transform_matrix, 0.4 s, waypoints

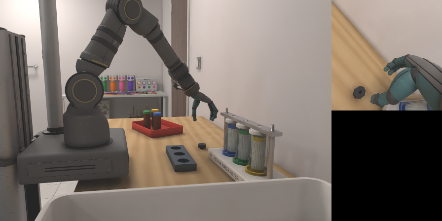R 487 194 126, 0 0 -100, 100 0 0, 57, tips 12 5 104, 20 74 105, 5 74 105. Base. Camera 144 -812 328, 18 97 -16, 98 -19 0
matrix: 0.002 1.000 0.004 0.487 1.000 -0.002 -0.002 0.194 -0.002 0.004 -1.000 0.126; gripper: 0.057; thumb: 0.012 0.005 0.104; index: 0.020 0.074 0.105; middle: 0.005 0.074 0.105
base: 0.000 0.000 0.000

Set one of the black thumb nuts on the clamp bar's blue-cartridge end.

matrix: 0.002 1.000 0.004 0.486 1.000 -0.002 0.001 0.195 0.001 0.004 -1.000 0.065; middle: 0.005 0.075 0.105
